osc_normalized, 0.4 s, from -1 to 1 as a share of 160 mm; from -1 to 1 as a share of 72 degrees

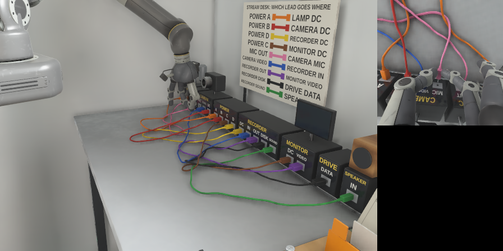R 709 115 907, 15 -2 -99, 17 99 0, 6, tips 0 -17 175, 30 94 176, 0 12 177, -30 94 176. Base. Camera -112 -824 1267, 62 71 -34, 75 -66 0

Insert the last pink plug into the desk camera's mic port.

[0.028, 0.005, -0.006, -0.020, 0.004, -0.021, 1.00, 0.000, 0.000, 0.000, 0.000, 0.000, 0.000, 0.000, 0.000, 0.000, 0.000, 0.000, 0.000, 0.000, 0.000, 0.000]
